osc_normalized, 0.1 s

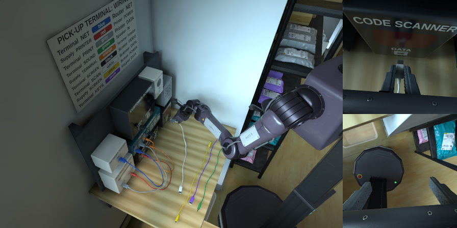R 263 -21 109, 2 -17 -99, 35 -92 16, 110. L 622 344 60, 48 32 -82, 56 -83 0, 15. Base. Camera -182 835 1110, 59 -35 -73, -51 -86 0

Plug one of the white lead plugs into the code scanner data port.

[0.000, 0.000, 0.000, 0.000, 0.000, 0.000, -1.00, 0.017, 0.011, -0.004, 0.000, 0.000, 0.000, 1.00, 0.000, 0.000, 0.000]
